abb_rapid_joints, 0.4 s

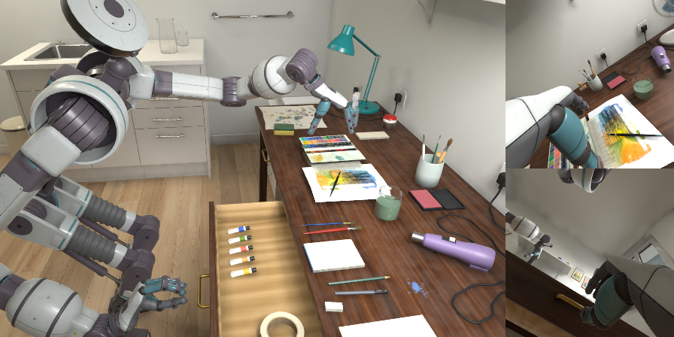R joints -18 15 21 110 15 64 16, 333 -441 37, 100 1 -4, 4 0 100, 28, tips 22 33 153, 30 82 155, 6 82 154. L joints 108 20 -56 93 40 -98 53, 862 -14 318, 0 0 -100, -100 0 0, 119, tips 22 14 152, 30 -130 154, 6 -130 154. Torso joints 292. Camera 461 -1158 863, 9 85 -51, 99 -11 0
T_ROB_R: MoveAbsJ [-18.1,15.1,20.9,110.1,14.6,63.6,15.9], vmax, fine, tool0;
T_ROB_R: g_MoveTo 28.4;
T_ROB_R: Set_thumb [21.6,33.4,153.2];
T_ROB_R: Set_index [29.7,82.1,154.6];
T_ROB_R: Set_middle [5.8,82.3,154.5];
T_ROB_L: MoveAbsJ [108.1,19.9,-55.6,92.9,40.0,-98.0,53.2], vmax, fine, tool0;
T_ROB_L: g_MoveTo 119.0;
T_ROB_L: Set_thumb [21.5,13.5,151.9];
T_ROB_L: Set_index [29.9,-129.6,153.6];
T_ROB_L: Set_middle [5.8,-130.2,154.5];
Set_torso [292.4];

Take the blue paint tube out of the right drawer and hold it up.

T_ROB_R: MoveAbsJ [-18.1,14.8,21.2,110.2,14.1,63.4,16.4], vmax, fine, tool0;
T_ROB_R: g_MoveTo 28.1;
T_ROB_R: Set_thumb [21.6,32.8,153.0];
T_ROB_R: Set_index [29.8,81.9,154.5];
T_ROB_R: Set_middle [5.7,82.9,154.4];
T_ROB_L: MoveAbsJ [106.9,19.0,-53.8,92.7,38.7,-99.0,51.9], vmax, fine, tool0;
Set_torso [298.1];
